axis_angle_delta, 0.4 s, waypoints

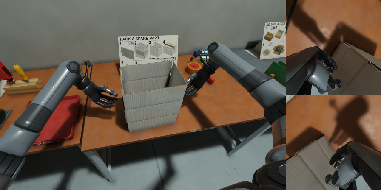R 556 -342 986, -26 94 -23, 12 -21 -97, 27, tips 17 23 123, 25 66 125, 6 66 124, -14 68 121. L 577 8 987, -40 -89 -23, -14 -18 97, 24, tips 17 -24 124, 25 -66 125, 6 -62 125, -14 -67 121. Base. Head -14 46. Camera 128 -20 1444, 68 -17 -72, -25 -97 0

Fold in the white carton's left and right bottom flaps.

right position: 0.0 -0.1 1.5; rotation: -0.26 -0.76 0.59 17.0; gripper: 1.3; thumb: 0.0 0.7 0.0; index: 0.0 -0.8 0.0; middle: 0.0 -0.8 0.0; ring: 0.0 -0.8 0.0
left position: 0.0 0.1 1.4; rotation: 0.14 -0.80 -0.59 17.0; gripper: 0.9; thumb: 0.0 -0.7 0.0; index: 0.0 0.8 0.0; middle: 0.0 1.0 0.0; ring: 0.0 0.8 0.0
base: 0.0 0.0 0.0
